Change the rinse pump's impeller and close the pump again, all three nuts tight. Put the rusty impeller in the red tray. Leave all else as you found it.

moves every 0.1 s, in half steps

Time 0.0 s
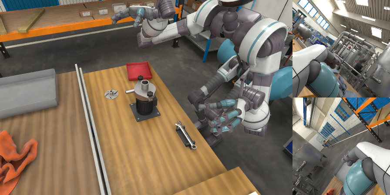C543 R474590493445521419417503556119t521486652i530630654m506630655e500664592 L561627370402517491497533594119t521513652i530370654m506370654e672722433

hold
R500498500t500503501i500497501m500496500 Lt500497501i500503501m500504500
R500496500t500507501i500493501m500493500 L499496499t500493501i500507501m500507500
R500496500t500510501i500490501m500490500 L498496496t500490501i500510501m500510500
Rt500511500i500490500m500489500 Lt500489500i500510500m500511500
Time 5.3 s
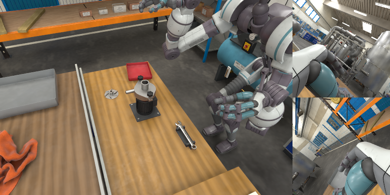C543 R502576505434521428427503568047t522524653i530592655m506591654e549671569 L569614370402517506511533594047t522476653i530409655m506409654e671714430

Re484464572
Re485462570
Re487458569
Re489456566
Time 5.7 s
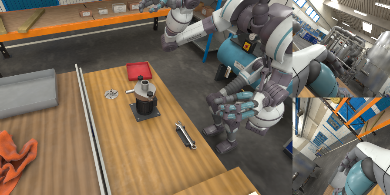C543 R502576505434521428427503568047t522524653i530592655m506591654e546662584 L569614370402517506511533594047t522476653i530409655m506409654e671714430

Re491454564
R500500500e492452563
Re493450561
Re495448560
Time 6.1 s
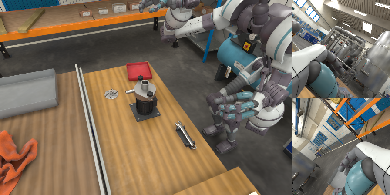C543 R501576505434521428427503568047t522524653i530592655m506591654e544652597 L569614370402517506511533594047t522476653i530409655m506409654e671714431

Re496448555
Re497448554
Re498446550
Re500444548
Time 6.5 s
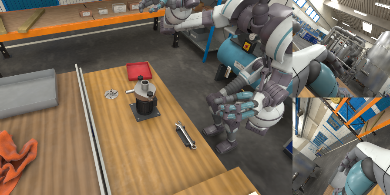C543 R501576505434521428427503568047t522524653i530592655m506591654e543641608 L569614370402517506511533594047t522476653i530409655m506409654e671714430

Re501444547
R500500500501498501500e505444545
R500500500e507446544
Re506446538
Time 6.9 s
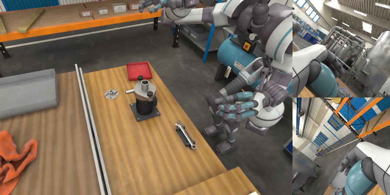C543 R501576505434521428427502568047t522524653i530592655m506591654e544630617 L569614370402517506511533594047t522476653i530409655m506409654e671714430

Re506446535
Re506446529
Re506448527
R500500500e507448525
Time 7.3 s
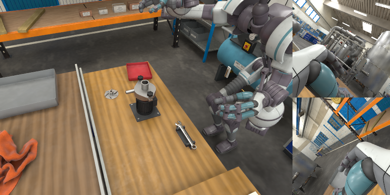C543 R501576505434521428427502568047t522524653i530592655m506591654e545619623 L569614370402517506511533594047t522476653i530409655m506409654e671714430

Re508450524
Re510448525
Re508454521
Re508456518
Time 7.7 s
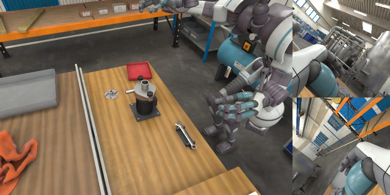C543 R502576505434521428427502568047t522524653i530592655m506591654e546609628 L570614370402517506511533594047t522476653i530409655m506409654e671714430

Re508458515
Re511452518
Re511454515
Re509460511
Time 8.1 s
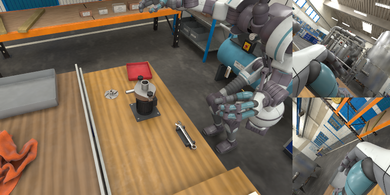C543 R502576505434520428427503568047t522524653i530592655m506591654e548599631 L570614370402517506511533594047t522476653i530409655m506409654e671714431

Re509462511
Re511458512
Re510460509 Le500498500
Re507462507
